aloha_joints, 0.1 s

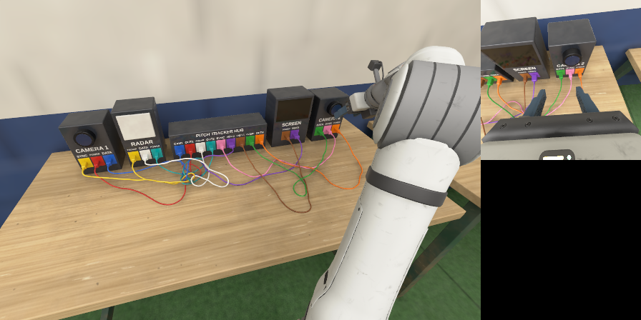R joints 42 20 87 41 47 -66, 614 -352 189, 69 3 -72, 4 -100 0, 60. Torso joints 335. Base. Head -12 38. Camera 8 133 530, 77 -16 -61, -20 -98 0
[0.731, 0.344, 1.515, 0.720, 0.819, -1.148, 0.54, 0.335, 0.000, 0.000, 0.000, -0.202, 0.659]

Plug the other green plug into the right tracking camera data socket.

done
